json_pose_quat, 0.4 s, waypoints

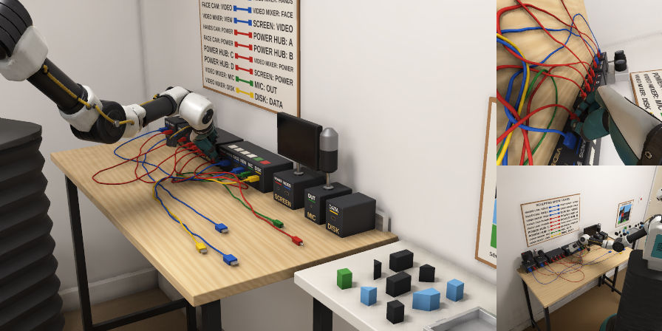R 691 -196 46, 47 -28 -83, 51 86 0, 0, tips 16 36 123, 18 57 124, 6 45 63, -10 43 56, -22 42 51. Base. Camera -800 -1184 600, 82 48 -31, 50 -87 -3
{"arm": {"position": [0.691, -0.196, 0.046], "rotation": [0.277, 0.250, 0.924, -0.078], "gripper": 0.000, "thumb": [0.016, 0.036, 0.123], "index": [0.018, 0.057, 0.124], "middle": [0.006, 0.045, 0.063], "ring": [-0.010, 0.043, 0.056], "little": [-0.022, 0.042, 0.051]}, "base": [0.000, 0.000, 0.000]}

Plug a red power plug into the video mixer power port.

{"arm": {"position": [0.696, -0.202, 0.048], "rotation": [0.283, 0.213, 0.933, -0.068], "thumb": [0.019, 0.062, 0.111], "index": [0.021, 0.032, 0.111], "middle": [0.006, 0.045, 0.062], "ring": [-0.010, 0.044, 0.055], "little": [-0.021, 0.042, 0.050]}}
